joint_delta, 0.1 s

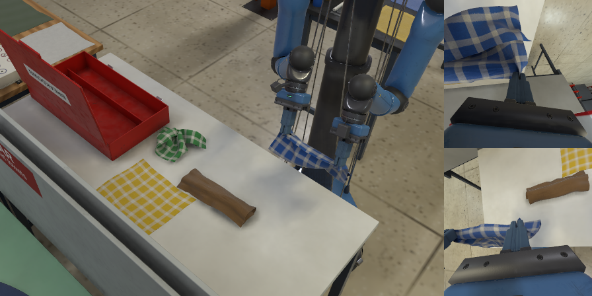R joints -19 -8 143 -10 -105 -142, 422 -137 298, 53 0 -85, -34 -91 -21, 2. L joints -28 9 124 -13 -105 -9, 502 44 299, 51 -2 -86, 45 86 25, 2. Torso joints 828. Base. Camera 1490 -24 1305, -66 -20 -72, -31 95 3

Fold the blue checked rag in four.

R500501498498499499498 L500501497497502498498 B500500500
